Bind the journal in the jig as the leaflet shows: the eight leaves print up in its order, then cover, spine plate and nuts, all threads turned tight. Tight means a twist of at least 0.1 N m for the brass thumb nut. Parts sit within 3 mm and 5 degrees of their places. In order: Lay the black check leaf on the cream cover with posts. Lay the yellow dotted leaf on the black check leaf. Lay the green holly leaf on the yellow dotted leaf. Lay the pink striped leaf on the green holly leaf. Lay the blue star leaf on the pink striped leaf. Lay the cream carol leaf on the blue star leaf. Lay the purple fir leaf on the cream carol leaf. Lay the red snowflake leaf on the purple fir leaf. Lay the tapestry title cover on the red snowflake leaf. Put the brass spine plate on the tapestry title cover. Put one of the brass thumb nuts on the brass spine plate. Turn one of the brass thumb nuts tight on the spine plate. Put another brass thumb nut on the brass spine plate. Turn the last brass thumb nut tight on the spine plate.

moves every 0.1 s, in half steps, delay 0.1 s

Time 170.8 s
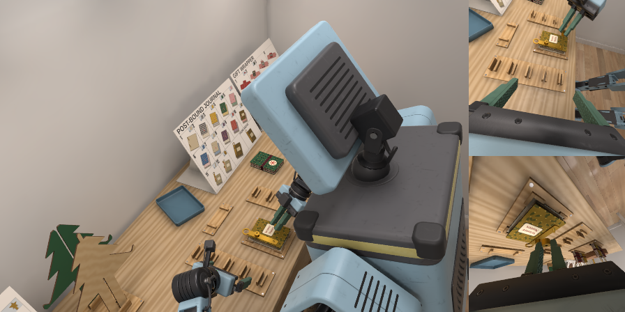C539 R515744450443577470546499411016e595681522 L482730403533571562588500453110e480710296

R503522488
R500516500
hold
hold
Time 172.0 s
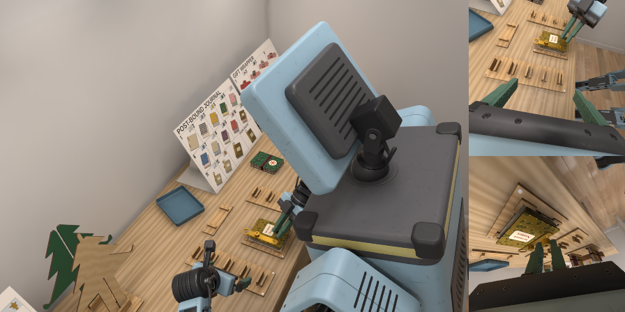C539 R516747448443577470547500412016e594683522 L482730403533571562588500453110e480710296

R474502482
R479504486
R491506495
hold
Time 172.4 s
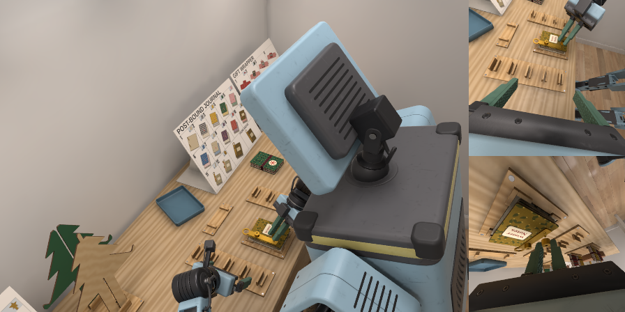C539 R512748446444577470547500412016e589685521 L482730403533571562588500453110e480710296

R500502500
hold
hold
hold
R500502500
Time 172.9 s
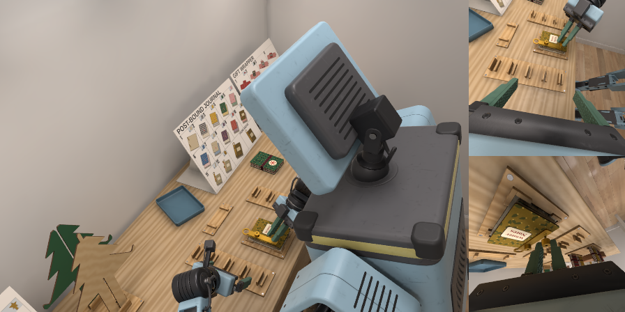C539 R512748446443577470547500412016e589686521 L482730403533571562588500453110e480710296

R500506500
R500510500
R500512500
R500512500
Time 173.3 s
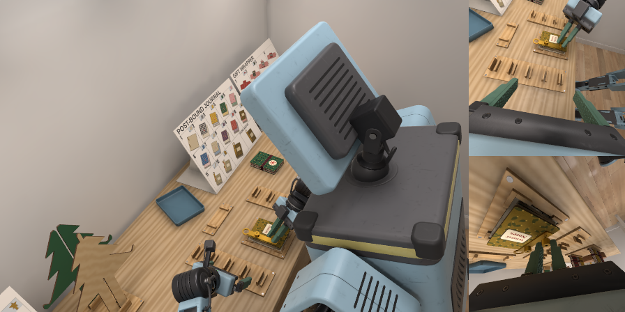C539 R512750446443577470547500412016e589687521 L482730403533571562588500453110e480710296

R500512500
hold
R500500500500500500500
hold
hold
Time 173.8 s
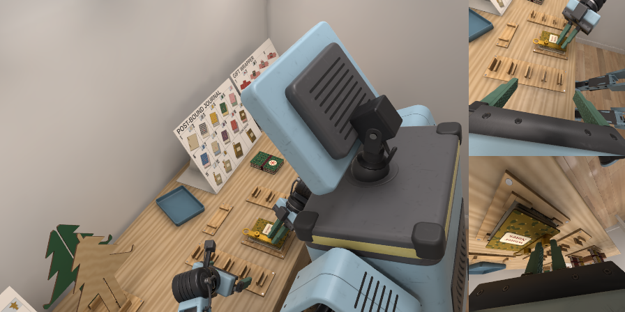C539 R512751446443577470547500412016e589687520 L482731403533571562588500453110e480710296

hold
hold
hold
R500500500500500500512
R499500502
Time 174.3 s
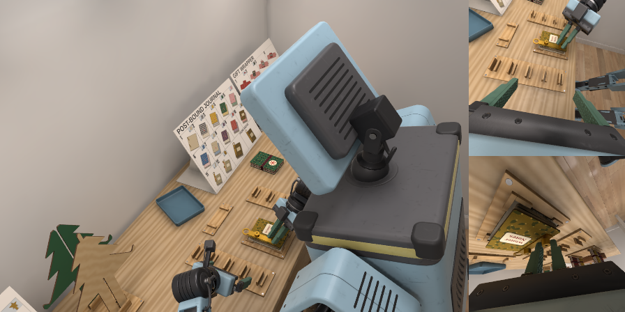C539 R512751446443577470547500412023e589687520 L482730403533571562588500453110e480710296

hold
R500500500
hold
R501502498509494484500
R500504500523486463500
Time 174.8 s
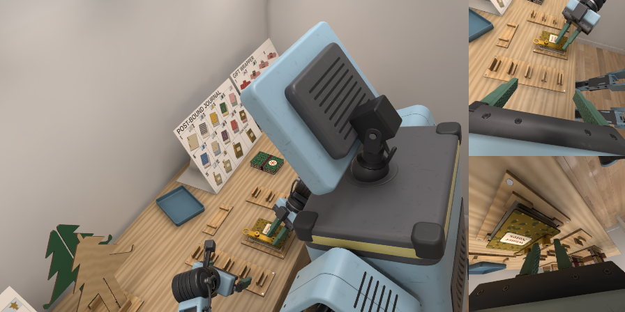C539 R512751446445578470547500412028e586686520 L482730403533571562588500453110e480710296

R500504500530480450500
R504506501533478447500
R507504504537478448500
R509502507539478451500
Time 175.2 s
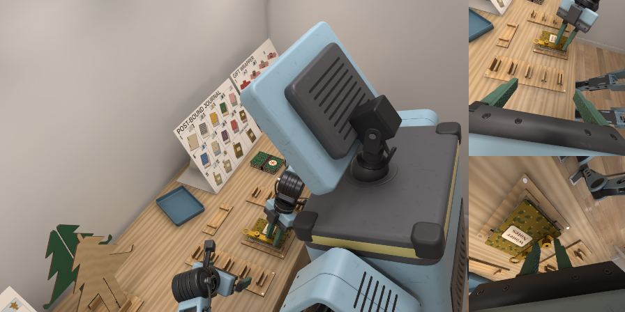C539 R512752446479597485559500419028e561678516 L482730403533571562588500453110e479710296

R507500506529484464500
R503498503
hold
hold
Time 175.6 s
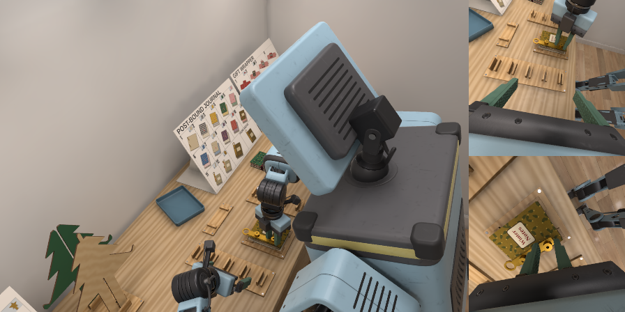C539 R513752447500600500566500425028e551676511 L482730403533571562588500453110e479710296

hold
hold
R499500498
R499502498
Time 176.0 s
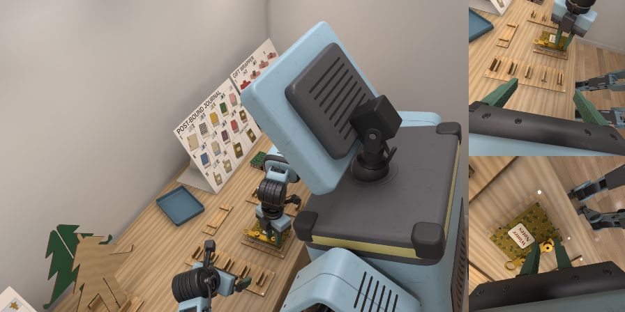C539 R513752447500600500566500425028e550676511 L482730403533571562588500453110e480710296

hold
hold
R501500498500486500496
R501498498500474500472
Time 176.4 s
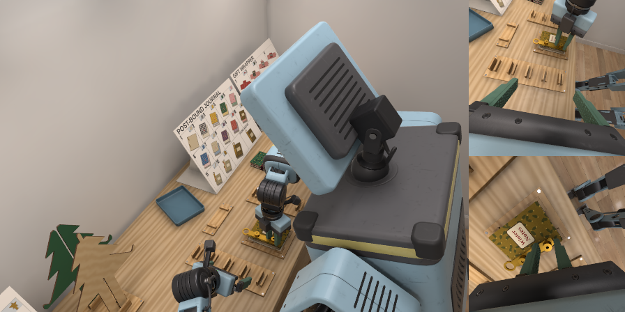C539 R513752446500600500567500426027e550676511 L482730403533571562588500453110e480710296

R501498498500482500500
hold
hold
R500498500500508500500
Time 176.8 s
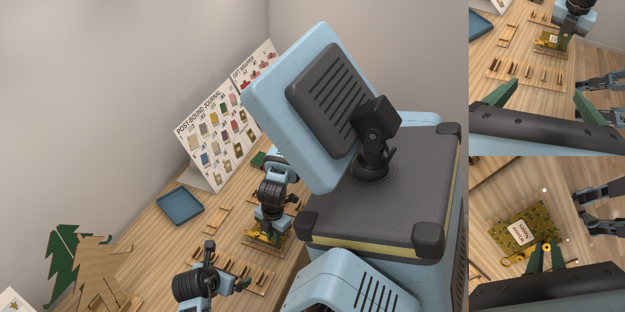C539 R513752446500600500575500434015e550675510 L482730403533571562588500453110e480710296

R500498500500546500500
R499500502502586501500
R500500500502604501500
R500498500500608500500
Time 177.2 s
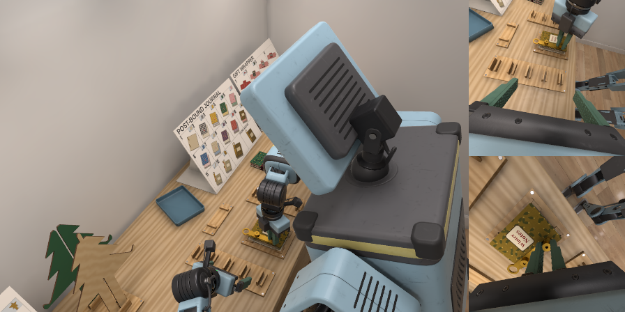C539 R513752446500600500539500408015e552679511 L482730403533571562588500453110e480710296

R500498500501610498500
R500500500502608499500
R500500500502610501500
R500500500500610500500e511520499
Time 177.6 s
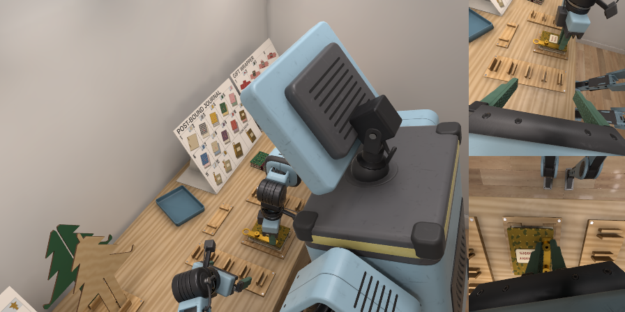C539 R513752446500600500459500409015e555685510 L482730403533571562588500453110e480710296

R500500500500608500500
R501500498501608498500
R501500498501608498500
R501500498500608500500
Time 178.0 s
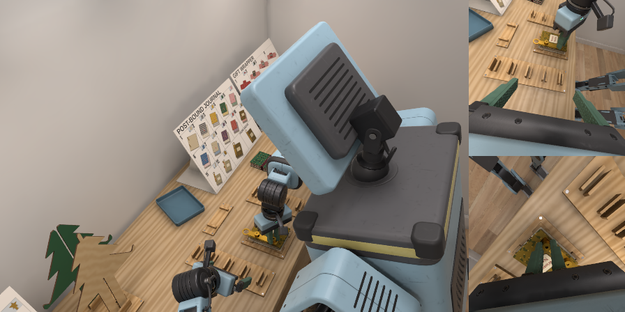C539 R513752446500600500405500469015e557691510 L482730403533571562588500453110e480710296

R499500498500608500500
R499500498500610500500
R499500498500610500500e510524493
R499500498500608500500
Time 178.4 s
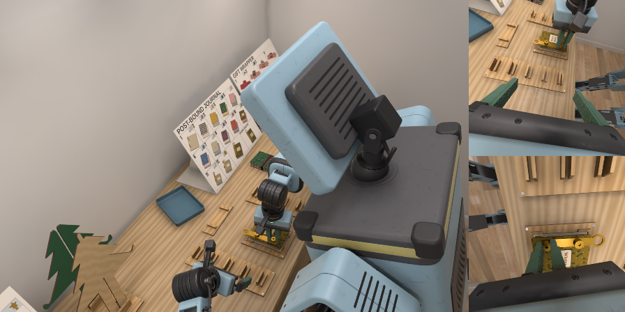C539 R513752446500600501413499549015e560697508 L482730403533571562588500453110e480710296

R498500499498608499500
R496500499498610499500
R496500499500610500500
R498500499500608500500e512528487
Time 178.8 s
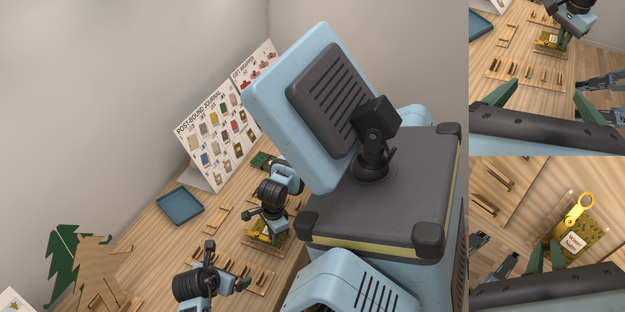C539 R513752446500600500477500597015e563704505 L482730403533571562588500453110e480710296

R496500499500610500500
R496500499500610500500
R496500499501608502500
R498500499501610502500e516530480
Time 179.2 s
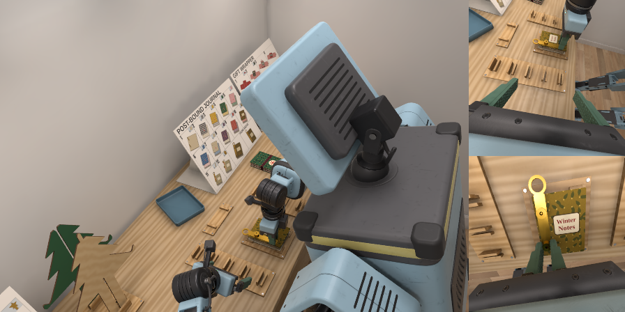C539 R513752446501600500556500583015e566711501 L482730403533571562588500453110e479710296

R498500499499610502500
R498500501499608502500
R498500501500608500500
R498500501500602500500e512532470
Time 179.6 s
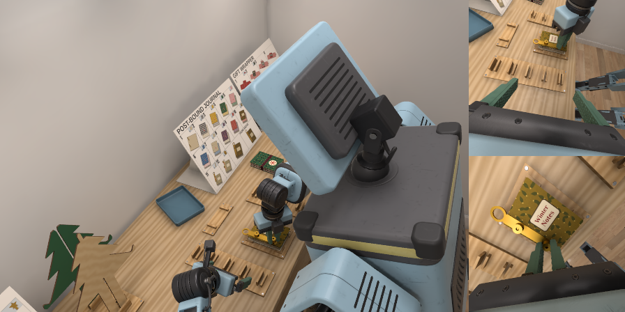C539 R513752446500600500599500514015e570718495 L482730403533571562588500453110e480710296

R498500501502564501500
hold
R498500501500504500500
hold
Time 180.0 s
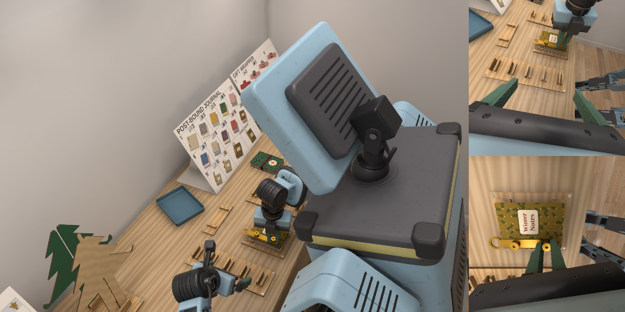C539 R513752446500600500597500475015e570721493 L482730403533571562588500453110e480710296

R500500500
hold
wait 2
R500500500500500500510
R498500499500500500509
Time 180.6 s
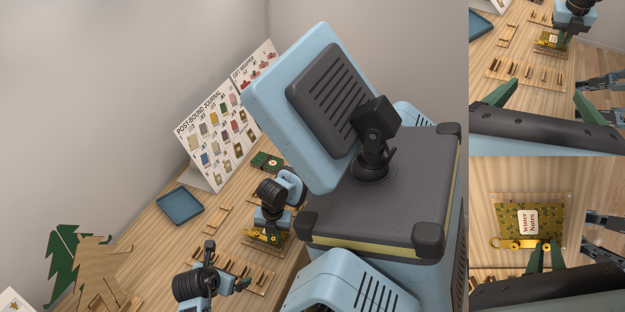C539 R513752446500600500597500475015e570721493 L482730403533571562588500453110e480710296

R498500499500498500500e495490509
Re497490512
R500500500500496500500
R501500498500464500500e485466531
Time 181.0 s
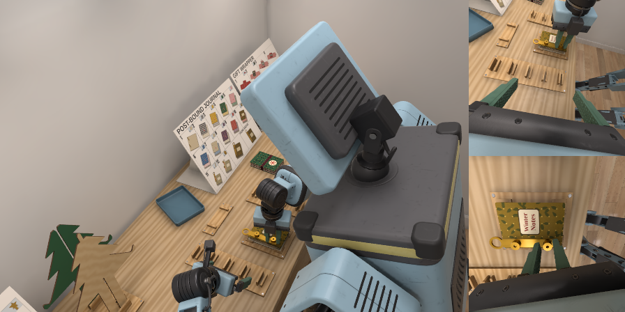C539 R513752446500600500597500476024e570719494 L482730403533571562588500453110e480710296

R500500500499424502500e476444547
R501500502500402500500
R502500501498396499500
R500498500498398499500e486464521
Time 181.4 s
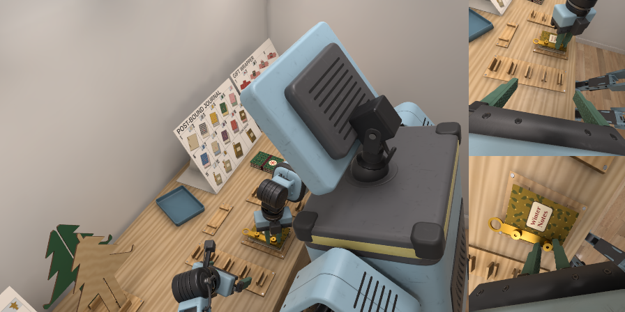C539 R513753446500600501594500533024e565710502 L482730403533571562588500453110e479710296

R500500500500396500500
R500500500500396500500
R500500500498396499500
R500500500498396499500
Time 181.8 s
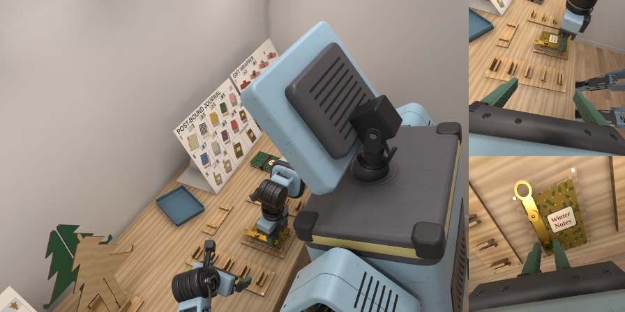C539 R513752446500600500543500590024e562703505 L482730403533571562588500453110e480710296

R500500500500398500500e486468515
R500500500500396500500
R500500500500396500500
R502500501498396499500
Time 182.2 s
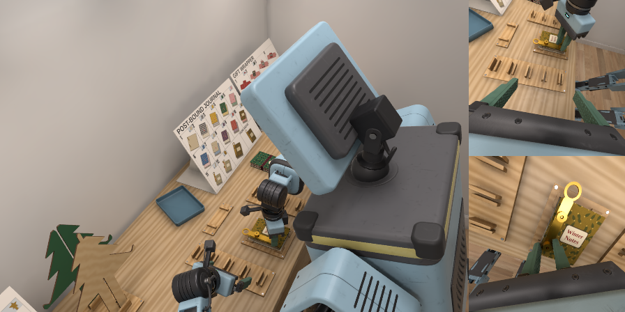C539 R513753446500600500466500594024e559696508 L482730403533571562588500453110e480710296

R500498500498396499500
R499500502499398502500
R500500500499398502500
R500500500500396500500
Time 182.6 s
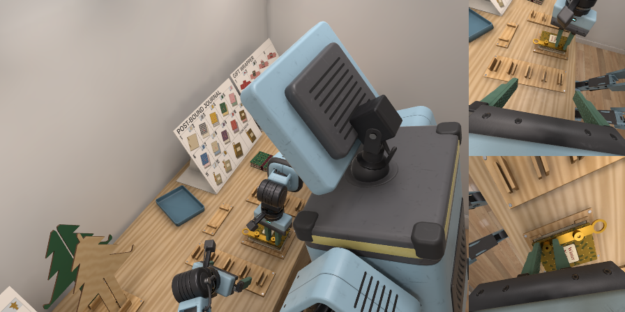C539 R513753446499600500409500542024e557691509 L482730403533571562588500453110e480710296

R500500500500396500500
R500500500498396499500
R500500500498396499500
R500500500500396500500
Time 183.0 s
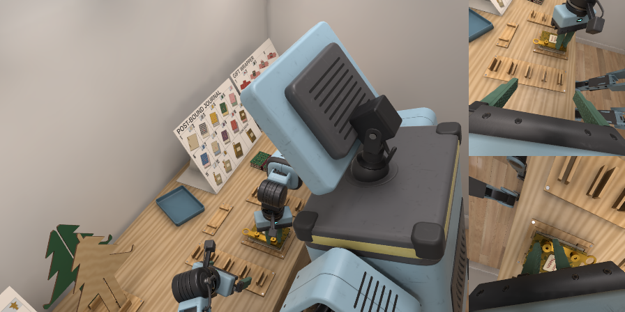C539 R513752446500600500406500465024e555686510 L482730403533571562588500453110e480710296

R500498500499396502500
R500498500498396501500
R500500500500396500500e487470503
R500500500500396500500
